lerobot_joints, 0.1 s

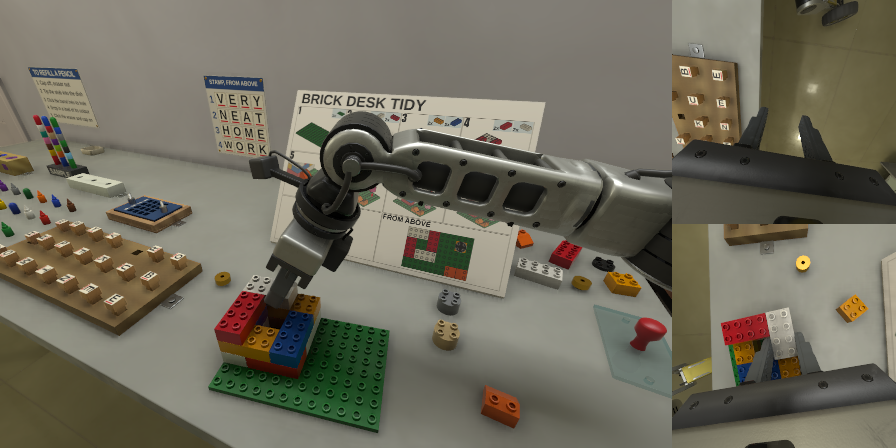R joints 92 18 -81 97 -89 73 3, 432 71 67, 11 44 -89, 97 -23 1, 30. L joints 128 81 -104 112 -75 110 -86, 340 379 123, 0 0 -100, -87 50 0, 44. Torso joints 217. Base. Head 0 30. Camera 129 0 335, 87 0 -50, 0 -100 0
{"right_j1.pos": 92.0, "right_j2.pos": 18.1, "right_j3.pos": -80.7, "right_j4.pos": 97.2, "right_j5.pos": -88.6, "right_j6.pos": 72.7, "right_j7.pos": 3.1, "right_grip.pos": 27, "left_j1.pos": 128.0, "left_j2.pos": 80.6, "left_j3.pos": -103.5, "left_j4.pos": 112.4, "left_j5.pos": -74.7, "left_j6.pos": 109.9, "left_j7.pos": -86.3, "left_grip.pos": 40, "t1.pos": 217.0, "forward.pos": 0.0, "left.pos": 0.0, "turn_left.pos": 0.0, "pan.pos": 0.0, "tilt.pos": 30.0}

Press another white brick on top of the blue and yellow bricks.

{"right_j1.pos": 91.4, "right_j2.pos": 16.9, "right_j3.pos": -82.1, "right_j4.pos": 96.0, "right_j5.pos": -88.8, "right_j6.pos": 73.4, "right_j7.pos": 3.0, "right_grip.pos": 0, "left_j1.pos": 127.9, "left_j2.pos": 80.4, "left_j3.pos": -103.6, "left_j4.pos": 112.0, "left_j5.pos": -74.7, "left_j6.pos": 109.9, "left_j7.pos": -86.4, "left_grip.pos": 40, "t1.pos": 216.2, "forward.pos": 0.1, "left.pos": 0.0, "turn_left.pos": 0.0, "pan.pos": -0.1, "tilt.pos": 30.0}
